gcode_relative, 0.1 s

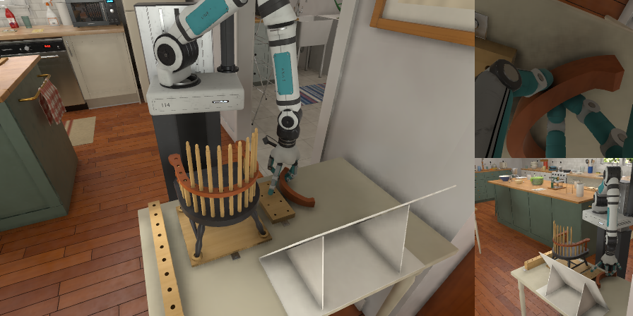R 267 350 36, 0 0 -100, 37 93 0, 14, tips 0 -15 145, 103 -34 137, 7 14 145, -6 13 145, -104 -34 137. Base. Camera 996 66 662, -81 12 -58, 15 99 0

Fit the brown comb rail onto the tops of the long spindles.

G91 G1 X-0.1 Y0.3 Z11.8 A0.0 B0.0 C0.7 S0.1
M100 (index) -1.8 0.6 1.5
